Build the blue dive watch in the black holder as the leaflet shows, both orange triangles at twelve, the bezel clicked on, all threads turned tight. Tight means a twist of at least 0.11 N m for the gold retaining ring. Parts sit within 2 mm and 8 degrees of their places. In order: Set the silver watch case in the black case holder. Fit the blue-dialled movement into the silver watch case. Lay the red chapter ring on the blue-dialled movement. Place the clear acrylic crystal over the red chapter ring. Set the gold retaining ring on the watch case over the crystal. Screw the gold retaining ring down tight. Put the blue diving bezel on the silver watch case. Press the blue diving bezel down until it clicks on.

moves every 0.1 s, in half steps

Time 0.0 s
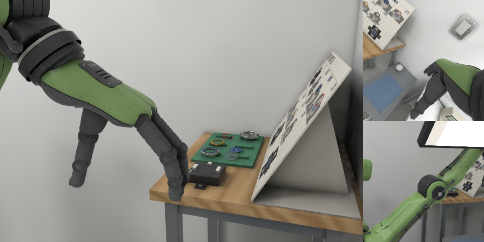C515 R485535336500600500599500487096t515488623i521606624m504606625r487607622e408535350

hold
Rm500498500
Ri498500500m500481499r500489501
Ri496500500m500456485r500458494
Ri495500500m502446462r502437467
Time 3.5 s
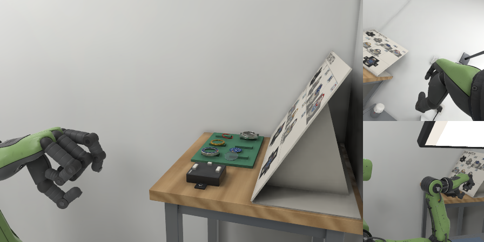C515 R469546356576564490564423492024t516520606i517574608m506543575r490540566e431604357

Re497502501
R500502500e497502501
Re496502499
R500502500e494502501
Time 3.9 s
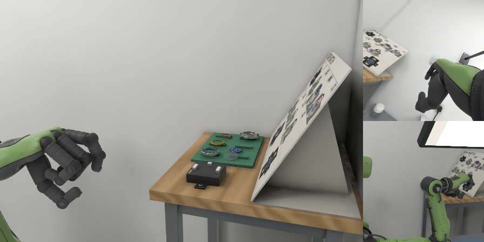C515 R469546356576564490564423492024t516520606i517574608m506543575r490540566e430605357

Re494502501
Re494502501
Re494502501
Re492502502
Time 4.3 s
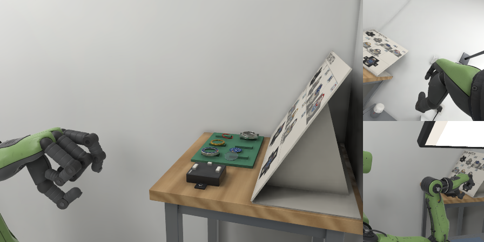C515 R469546356576564490564423492024t516520606i517574608m506543575r490540566e429605357

Re489502502
Re489502502
Re487504501
Re486504503
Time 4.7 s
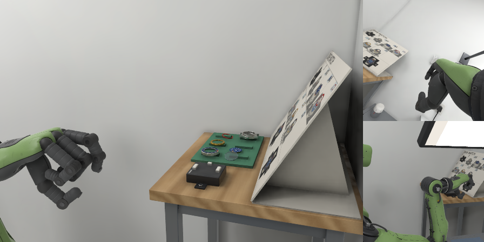C515 R469546356576564490564423492024t516520606i517574608m506543575r490540566e426605357

Re483502503
Re482504502
Re479504503
Re476504503
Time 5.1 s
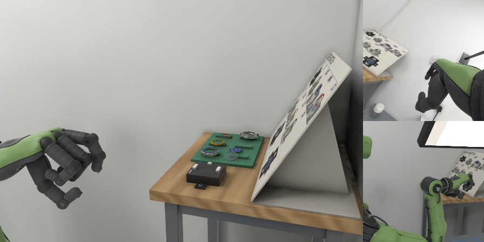C515 R469546356576564490564423492024t516520606i517574608m506543575r490540566e423606358

Re473502504
Re473504504
Re473502504
Re471502505
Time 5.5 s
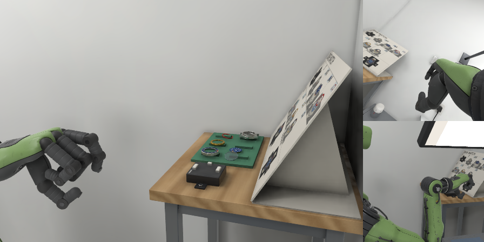C515 R469547356576564490564423492024t516520606i517574608m506543575r490540566e417606358

Re468500505
Re465500506
Re463500505
Re462498506
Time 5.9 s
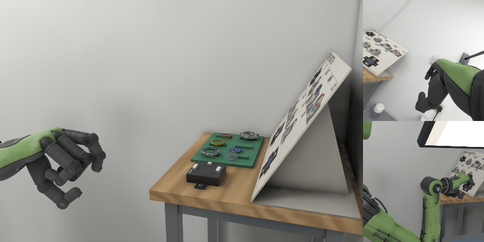C515 R469546356576564490564423492024t516520606i517574608m506543575r490540566e410606359

Re461496505
Re460496507
Re458494506
Re458492506
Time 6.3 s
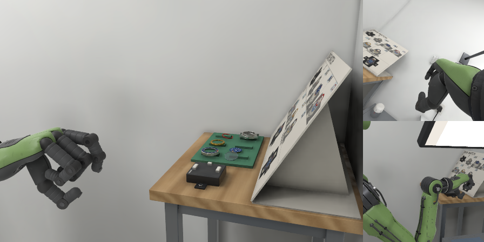C515 R469546356576564490564423492024t516520606i517574608m506543575r490540566e402605360

Re458490506
Re458490506
Re458488506
Re457486507
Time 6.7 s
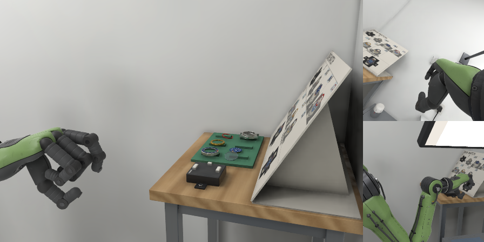C515 R469546356576564490564423492024t516520606i517574608m506543575r490540566e393603361

Re455484506
Re455482506
Re455480506
Re455478506
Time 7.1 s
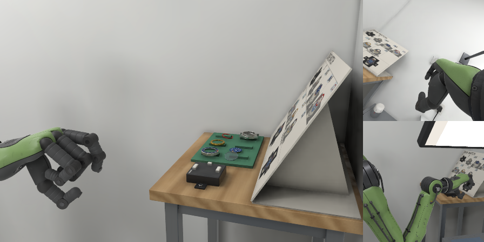C515 R469546356576564490564423492024t516520606i517574608m506543575r490540566e384599363

Re455476506
Re457474507
Re458472506
Re458470506
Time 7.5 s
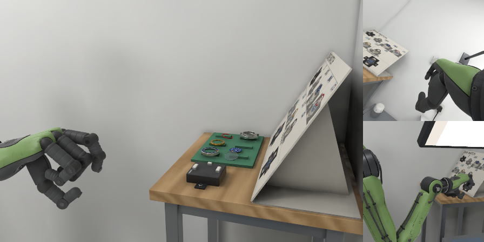C515 R469546356576564490564423492024t516520606i517574608m506543575r490540566e375594364

Re459468504
Re461468505
Re463468505
Re469470504
